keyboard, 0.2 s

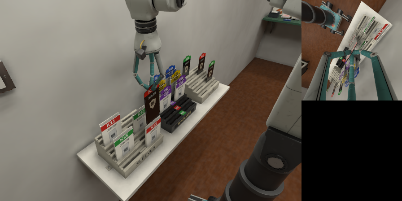R 2 352 542, 7 99 8, -76 0 65, 0, tips 0 -7 199, 5 3 199, -4 3 199. Base. Camera 698, 0 60 80, 100 0 0

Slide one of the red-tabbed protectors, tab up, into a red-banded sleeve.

> d1 f5 k1 l1 z9
